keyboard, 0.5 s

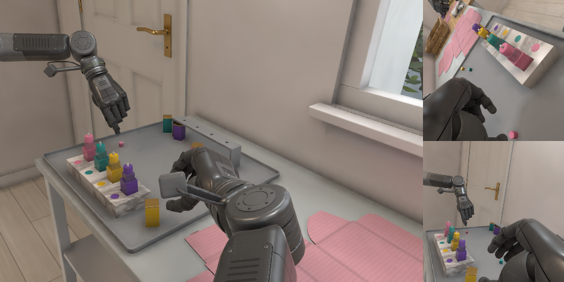R -40 313 461, -54 70 47, 10 -50 86, 36, tips 15 21 124, 21 72 125, 4 72 125, -12 73 122, -28 75 109. L -247 399 872, 19 97 13, -55 0 84, 19, tips 15 -24 125, 15 -73 126, 6 -44 74, -10 -40 66, -21 -39 60. Base. Camera 472, 2 44 90, 100 -5 0

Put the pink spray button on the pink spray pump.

L> d2 f7 w5 i1 q1 x11 thumb 0 -5 -1 index 1 6 -1 middle 0 -1 -1 ring -1 0 1 little 0 -1 -1
